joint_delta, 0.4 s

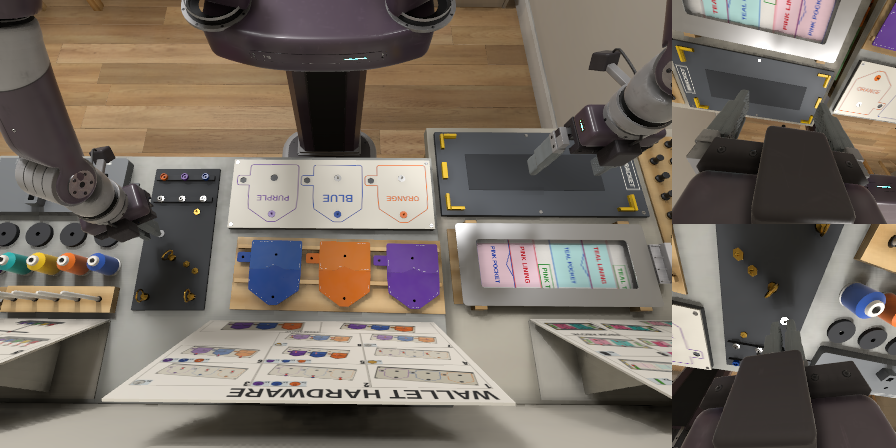R joints 18 36 21 91 0 32 -44, 459 -316 59, 0 0 -100, 43 -90 0, 9. L joints 35 22 10 104 0 44 -35, 379 411 177, 0 0 -100, 0 -100 0, 94. Torso joints 746. Base. Camera 654 41 682, -32 -1 -95, -1 100 0

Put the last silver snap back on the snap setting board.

R496524505486494490514501 L500501500499500500501500 B500500500
